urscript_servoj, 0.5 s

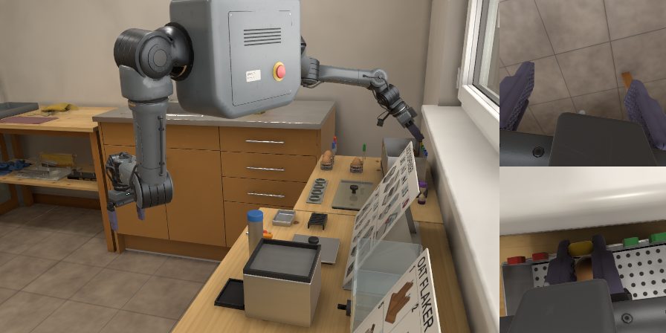R joints 53 55 122 70 47 -3 -62, -153 -850 170, -54 -31 -79, -49 87 -1, 21. L joints 6 -2 -19 83 3 -90 16, 450 111 -13, 0 0 -100, 0 -100 0, 94. Torso joints 477. Base. Camera -783 802 613, 65 -69 -31, -74 -68 -4
servoj([0.9228, 0.9516, 2.1369, 1.2291, 0.8155, -0.0527, -1.0805]) # right
rq_move(198) # right
servoj([0.1100, -0.0373, -0.3262, 1.4549, 0.0526, -1.5711, 0.2756]) # left
rq_move(0) # left
set_torso([0.477])
set_base([0.000, 0.000, 0.0000])

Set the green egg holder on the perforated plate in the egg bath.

servoj([0.9533, 0.9325, 2.0900, 1.2674, 0.8403, -0.0638, -1.0882]) # right
rq_move(152) # right
servoj([0.1119, -0.0378, -0.3259, 1.4532, 0.0525, -1.5709, 0.2755]) # left
set_base([0.000, 0.000, 0.0003])
